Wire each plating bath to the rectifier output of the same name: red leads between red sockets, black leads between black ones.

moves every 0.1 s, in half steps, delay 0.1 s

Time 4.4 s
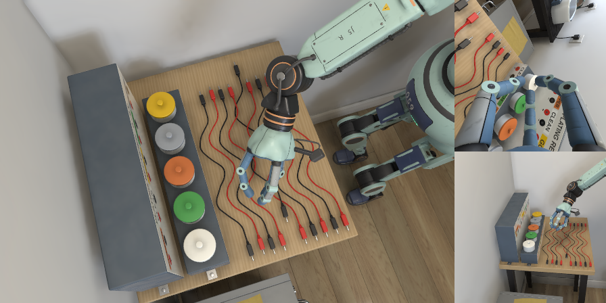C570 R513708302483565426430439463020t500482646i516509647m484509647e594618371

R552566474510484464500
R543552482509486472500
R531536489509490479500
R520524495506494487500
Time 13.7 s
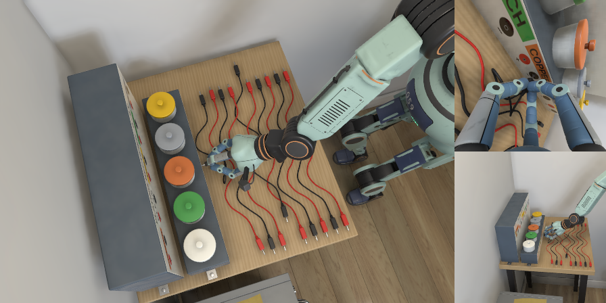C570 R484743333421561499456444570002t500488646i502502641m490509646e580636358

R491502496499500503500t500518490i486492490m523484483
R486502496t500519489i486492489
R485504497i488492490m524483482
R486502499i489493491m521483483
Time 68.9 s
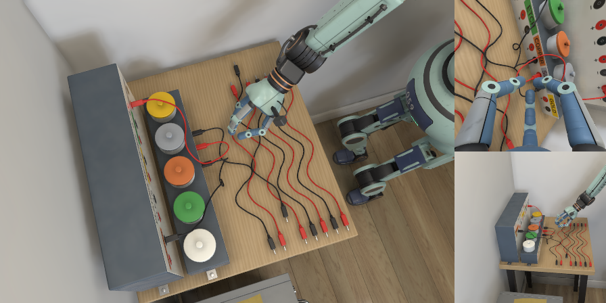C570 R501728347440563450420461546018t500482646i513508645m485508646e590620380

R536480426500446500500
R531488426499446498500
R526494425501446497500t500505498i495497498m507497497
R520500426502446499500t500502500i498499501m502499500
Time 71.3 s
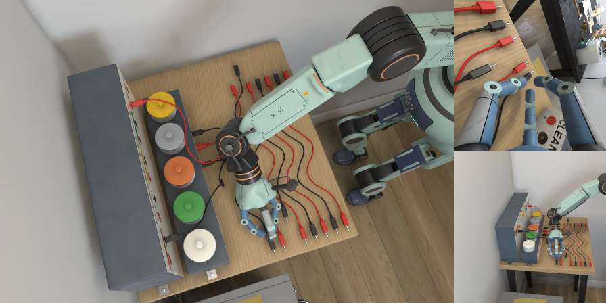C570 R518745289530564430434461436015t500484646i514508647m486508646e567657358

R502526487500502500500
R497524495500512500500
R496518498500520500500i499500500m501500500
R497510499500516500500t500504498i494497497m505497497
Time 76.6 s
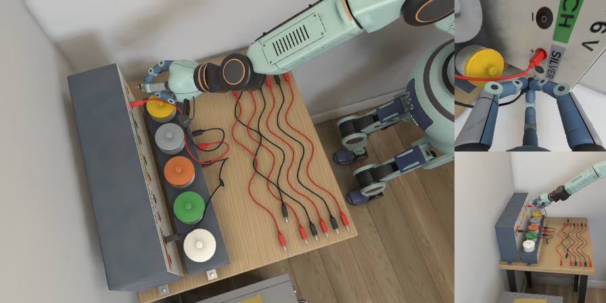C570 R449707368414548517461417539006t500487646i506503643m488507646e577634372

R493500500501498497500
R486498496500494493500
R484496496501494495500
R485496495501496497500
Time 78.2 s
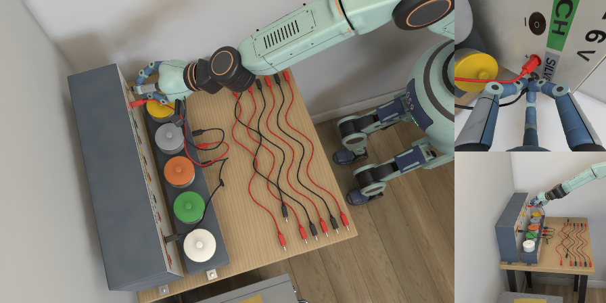C570 R445706367415551514456418537003t500488646i503502642m490508646e575637372

R486504496499504505500i485491489m523485483
R485504497499504505500t500518490
R486506499
R483506498
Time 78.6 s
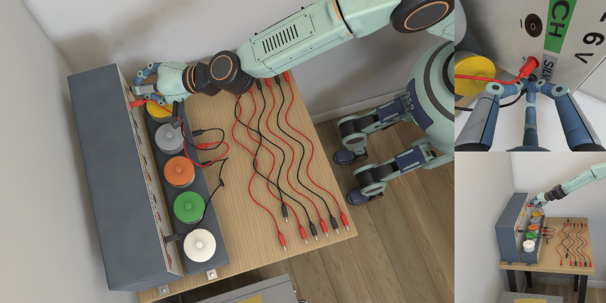C570 R443706366414549515460417538002t500488646i502501641m490507646e574638372

R483506498
R483506498t500519489
R480506498
hold
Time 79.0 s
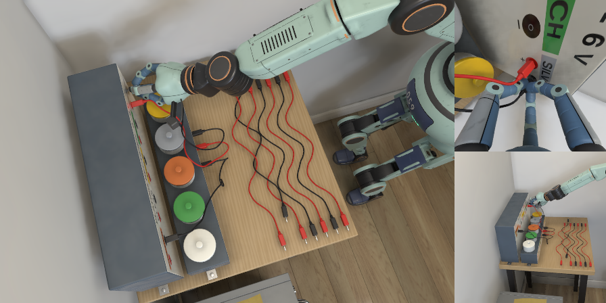C570 R442706366414549515460417538001t500488646i500500640m489507646e573640371

hold
hold
R492504502t500517490i489494492m522486484
R499504503t500510494i498499498m514491491
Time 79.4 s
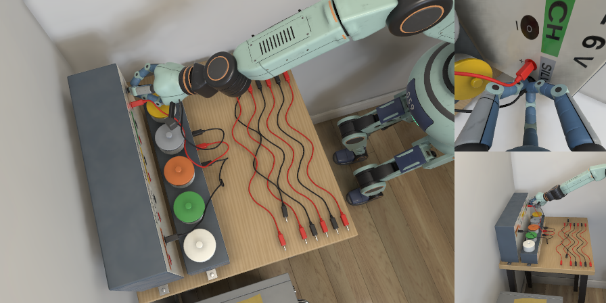C570 R442706366414549515460417538001t500488646i500500640m489507646e572640371

R514498508t500499499i509505504m501498498
R536490514499498498500t500494501i515509506m495501501
R566478522497492499500t500494501i515509506m493501501
R589470522495486499500t500495501i509505504m493502502
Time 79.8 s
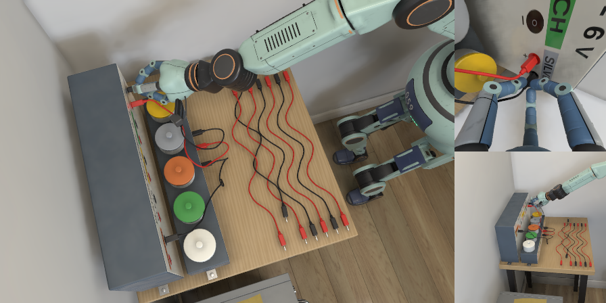C570 R446705368414549514459417538012t500484646i510506644m488508646e575636372

R594482506494482497500t500498500m497501500
R589494490493480495500i501500500m499500500
R588500477492478493500t500501500
R591504466492476493500
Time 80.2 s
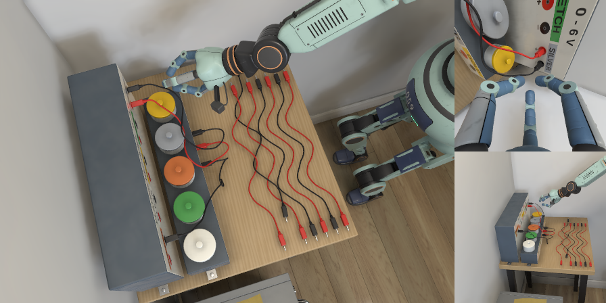C570 R466701368414551499453420536021t500481646i516509647m484509646e589621377

R593506458492474493500
R598508450491470492500
R601510444491468492500
R601516439489462488500
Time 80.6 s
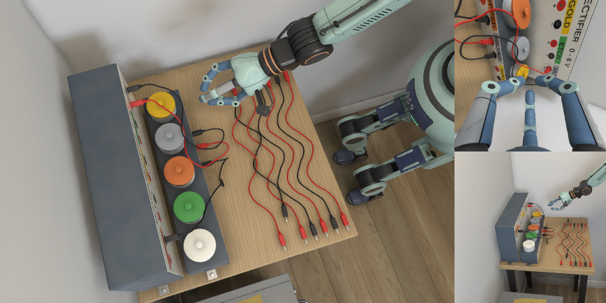C570 R487703358418554479442424530021t500482647i516509646m484509646e601613379

R596522435488456486500t500503500i498499500m503499500
R585530435488450484500t500505498i494497497m506497497
R571536438487448482500t500502500i498499500m502499500
R557542442488448479500t500506498i493496497m507496497
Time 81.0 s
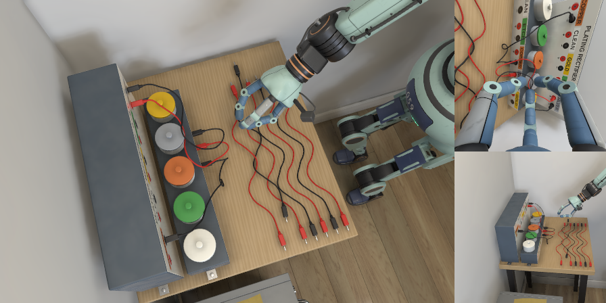C570 R506708344435558451428432514014t500485646i513507645m487507645e607609380

R542544446491448480500t500499501i501501502m499501502
R534544446493448481500
R530544448494448478500i503502502m497502502
R530544448497450479500
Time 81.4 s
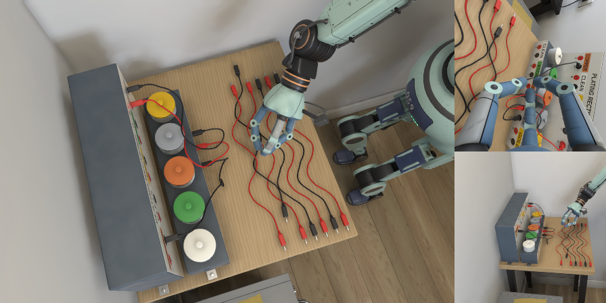C570 R516717331467562429418443489013t500485646i513507646m487507647e598614380

R528546449499450478500
R526546448501452478500
R525548451502454480500
R520552463502466487500
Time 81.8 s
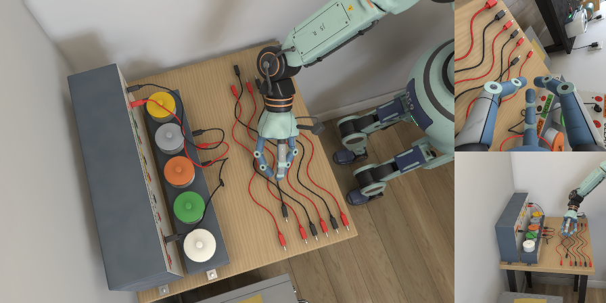C570 R524727320505565424420457459015t500484647i513508647m487508647e584625377

R513558474500480493500
R505560485
R502556492
R501534495
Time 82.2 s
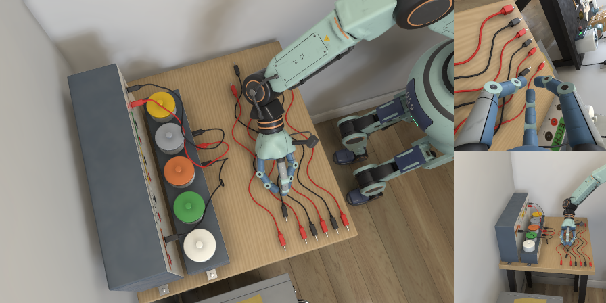C570 R526740315518564426424462448015t500484647i513508647m487508647e575636372

R501512497
hold
hold
hold
R504508484500504500500
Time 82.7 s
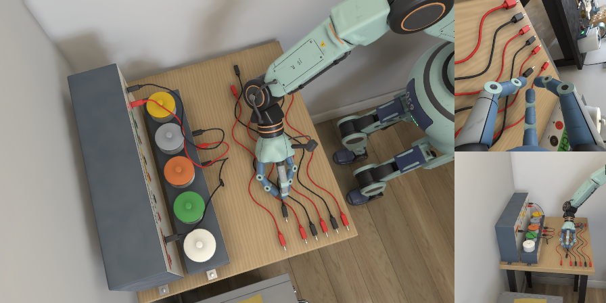C570 R526743314518564426424461448015t500484647i513508647m487508647e573639372

R512514468500510500500
R512518461502512499500
R511518463502512499500
R507522475500508500500
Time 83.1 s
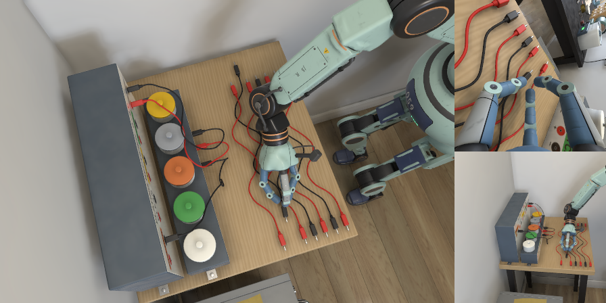C570 R528745309514565425421462452015t500485647i513508647m487508647e574639369

R503526489
R501524497
R500518500t500501500i499499500m501499500
R500512500t500505498i494496497m506496497
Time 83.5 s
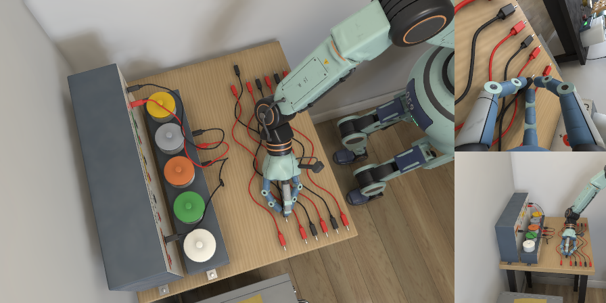C570 R529750305511565424419462455015t500484647i513508647m487508647e573641367

Rt500509496i488493493m512492493
Rt500512494i484491490m516490490
R497506499i489494493
R497506499i493496496
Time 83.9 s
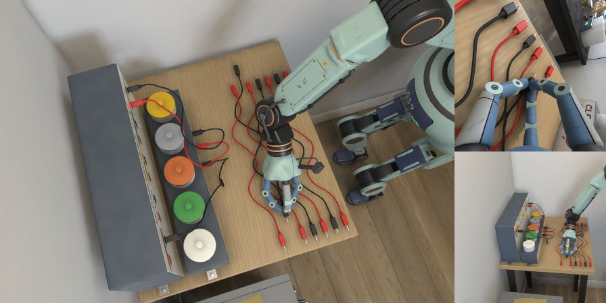C570 R529751305512564424419462455004t500488645i504502642m490509646e572642366

R497504499
R497494499m514489491
R497482499
R499466505t500508496i496498498m512490493
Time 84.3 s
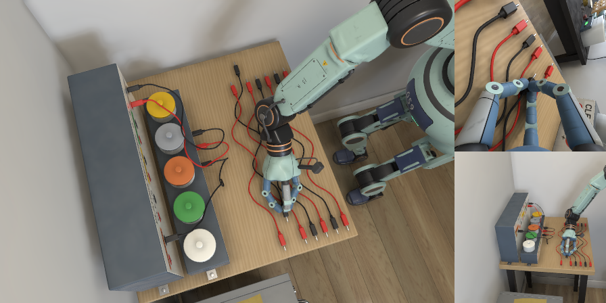C570 R529751305512564424419462455003t500488645i503502641m490509646e573642367

R500454512t500506497i499499499m509492494
R498450513
R498454513
R498472508
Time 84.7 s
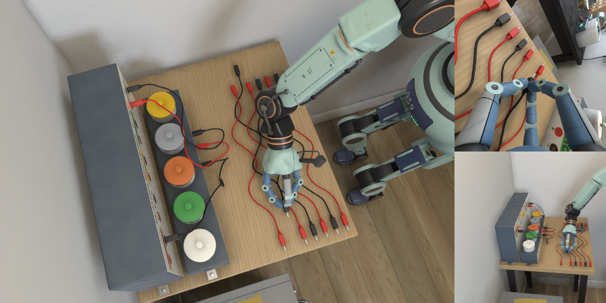C570 R529742307511565424419462455003t500488645i503502641m490509646e576636368

hold
hold
hold
R495492503498514501500
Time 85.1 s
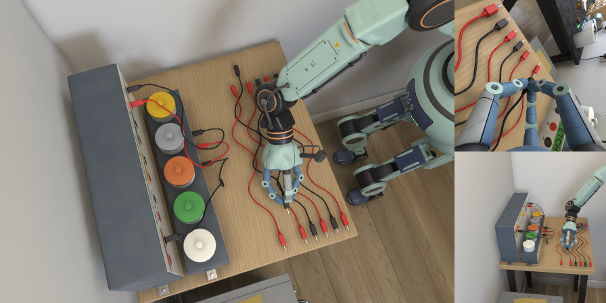C570 R529739308511565424419462455003t500488645i503502641m490509646e578634369

R487482505497528499500
R482474508497540499500
R477472509498548501500
R477470509497552502500
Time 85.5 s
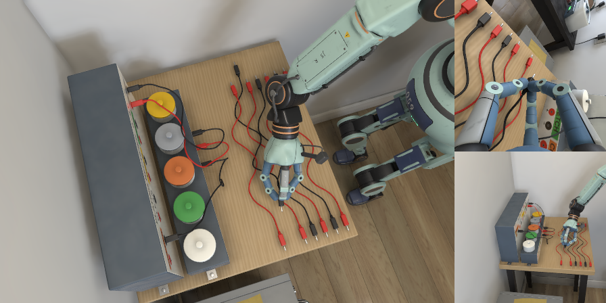C570 R525734309494563423411461475003t500488645i503502641m490509646e581629371

R477472509497552502500
R477478509497552502500
R475484510497552502500t500507497i497499499m510491494
R474492508497552502500t500509496i496498498m511490493
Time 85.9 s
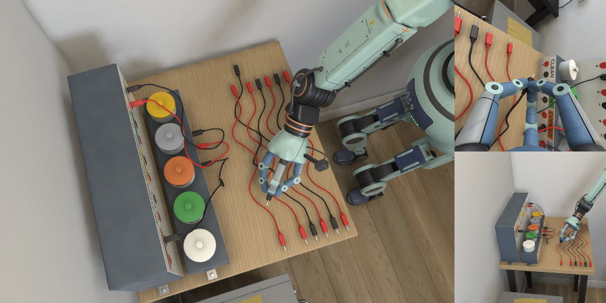C570 R519729312464561429409460512003t500488645i503502641m490509646e590622371

R473500506497552502500t500510495i494497497m513489491
R473506506496552505500t500511495
R473514506496552505500m514489491
R473520506498552504500
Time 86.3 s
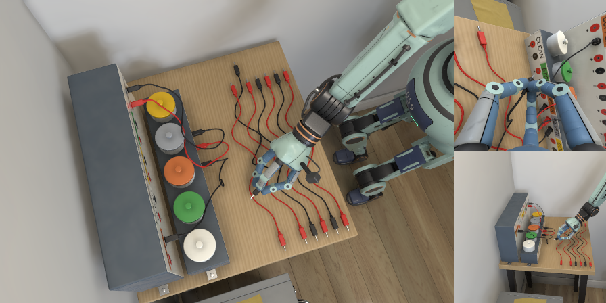C570 R513729314438558446421459546003t500488645i503502641m490509646e593620367

R471524505498552504500
R468528505499550505500
R467528503500546504500
R464532498499532503500
